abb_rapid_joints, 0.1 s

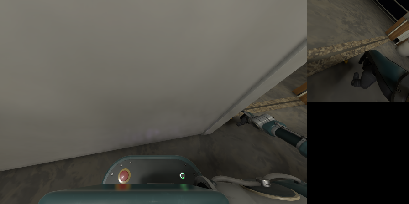R joints 16 78 -52 73 45 -26 73, 441 -612 50, 7 6 -100, 70 -72 0, 19, tips 17 23 106, 17 71 108, 6 44 74, -10 40 66, -22 39 60. Torso joints 14. Base. Head 0 54. Camera 124 -3 726, 59 0 -81, 0 -100 0
MoveAbsJ [16.3,78.5,-52.0,72.9,45.3,-25.6,72.9], vmax, fine, tool0;
g_MoveTo 18.9;
Set_thumb [17.2,23.4,106.5];
Set_index [16.9,70.9,107.6];
Set_middle [6.2,43.6,73.9];
Set_ring [-9.7,40.2,66.0];
Set_little [-21.7,38.7,59.5];
Set_torso [13.6];
Set_base [0.0,0.0,0.0];
Set_head [-0.1,53.9];

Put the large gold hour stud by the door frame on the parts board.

MoveAbsJ [17.3,77.3,-51.9,71.8,45.8,-26.2,71.5], vmax, fine, tool0;
g_MoveTo 18.6;
Set_middle [6.2,43.6,73.6];
Set_ring [-9.8,40.2,66.1];
Set_little [-21.6,38.7,59.5];
Set_base [-0.1,0.0,0.0];
